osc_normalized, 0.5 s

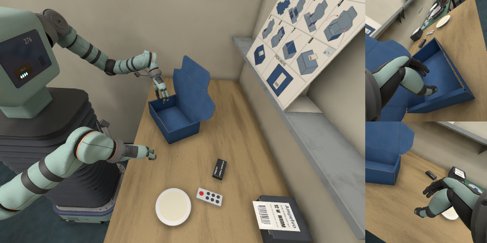R 489 -207 927, -1 41 -91, 100 1 -1, 40, tips 13 13 104, 18 65 105, 3 66 105. L 510 156 905, 2 -9 -100, -70 71 -8, 38, tips 12 -14 104, 18 -65 105, 3 -65 105. Base. Camera 619 -539 1405, 1 73 -68, 100 2 3

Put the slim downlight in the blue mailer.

[0.000, -0.002, -0.001, 0.000, 0.000, 0.000, 0.01, 0.000, 0.000, 0.000, 0.000, 0.000, 0.000, 0.000, 0.000, 0.000, -0.061, -0.530, 0.063, -0.073, 0.093, 0.559, 0.04, 0.000, 0.000, 0.000, 0.000, 0.000, 0.000, 0.000, 0.000, 0.000, 0.000, 0.000, 0.000]
